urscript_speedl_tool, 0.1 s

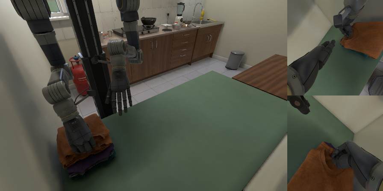R -222 475 298, 2 100 6, 60 3 -80, 0, tips 16 44 122, 21 56 125, 4 54 124, -12 52 122, -28 54 109. L -122 392 470, 0 100 0, -12 0 99, 30, tips 56 -104 74, 26 -143 97, 5 -154 102, -17 -145 97, -39 -120 88. Base. Camera 1354, -1 61 79, 100 2 0

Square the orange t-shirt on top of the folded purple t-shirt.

speedl(in_tool([-0.002, 0.004, -0.013, 0.00, 0.00, 0.00]), a=5) # right
rq_move(254) # right
set_thumb([0.000, 0.000, 0.000]) # right
set_index([0.000, 0.000, 0.000]) # right
set_middle([0.000, 0.000, 0.000]) # right
set_ring([0.000, 0.000, 0.000]) # right
set_little([0.000, 0.000, 0.000]) # right
speedl(in_tool([0.000, 0.000, 0.000, 0.00, 0.00, 0.00]), a=5) # left
rq_move(177) # left
set_thumb([0.000, 0.000, 0.000]) # left
set_index([0.000, 0.000, 0.000]) # left
set_middle([0.000, 0.000, 0.000]) # left
set_ring([0.000, 0.000, 0.000]) # left
set_little([0.000, 0.000, 0.000]) # left
set_base([0.000, 0.000, 0.00])
